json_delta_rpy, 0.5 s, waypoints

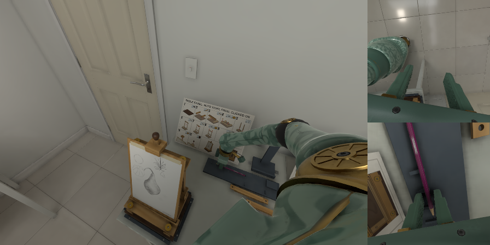R 351 -486 28, -1 0 -100, -50 87 0, 19. L 354 401 368, -1 0 -100, 98 18 -1, 54. Base. Head -35 42. Camera 97 -48 767, 61 -43 -67, -57 -82 0

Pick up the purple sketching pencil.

{"right": {"position": {"x": -0.5, "y": -0.7, "z": 0.6}, "rotation": {"roll": 0.0, "pitch": -0.1, "yaw": 0.0}, "grip": 0.05}, "left": {"position": {"x": -0.1, "y": 0.2, "z": 0.1}, "rotation": {"roll": 0.2, "pitch": 0.0, "yaw": 0.0}}, "base": {"forward": 0.3, "left": -0.6, "turn_left": 0.0}, "head": {"pan": 0.1, "tilt": 0.0}}
